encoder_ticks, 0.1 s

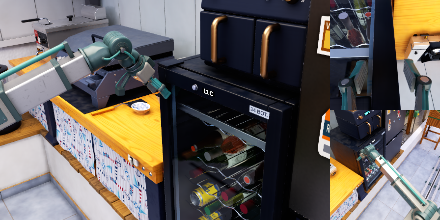R joints 4 108 134 51 7 -71 -11, 800 -29 550, 61 7 -79, -12 99 0, 60. Torso joints 686. Base. Camera 276 -1023 981, 44 80 -41, 87 -49 -5
2097,3281,134,51,2129,1240,1924,60,686,0,0,2048

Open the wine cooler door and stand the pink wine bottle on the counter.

2097,3281,134,52,2129,1241,1924,20,686,0,0,2048
